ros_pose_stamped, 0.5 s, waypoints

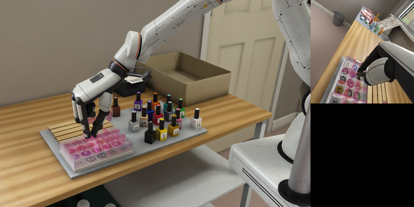R 364 564 92, -2 11 -99, -9 99 11, 0, tips 23 58 177, 25 76 179, 9 64 89, -15 61 79, -31 60 72. Camera -487 717 593, 83 -35 -43, -37 -93 4
pose: {position: {x: 0.3636, y: 0.5642, z: 0.0918}, orientation: {x: 0.044, y: -0.998, z: -0.054, w: 0.009}}
gripper: {position: 0.0000}
thumb: {thumb_x: 0.0227, thumb_y: 0.0578, thumb_z: 0.1770}
index: {index_x: 0.0248, index_y: 0.0758, index_z: 0.1792}
middle: {middle_x: 0.0091, middle_y: 0.0645, middle_z: 0.0886}
ring: {ring_x: -0.0147, ring_y: 0.0612, ring_z: 0.0793}
little: {little_x: -0.0314, little_y: 0.0600, little_z: 0.0722}

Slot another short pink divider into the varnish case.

pose: {position: {x: 0.3644, y: 0.5644, z: 0.0740}, orientation: {x: 0.044, y: -0.998, z: -0.049, w: 0.006}}
thumb: {thumb_x: 0.0260, thumb_y: 0.0746, thumb_z: 0.1715}
index: {index_x: 0.0272, index_y: 0.0545, index_z: 0.1711}
middle: {middle_x: 0.0091, middle_y: 0.0645, middle_z: 0.0885}
ring: {ring_x: -0.0146, ring_y: 0.0610, ring_z: 0.0793}
little: {little_x: -0.0308, little_y: 0.0599, little_z: 0.0722}
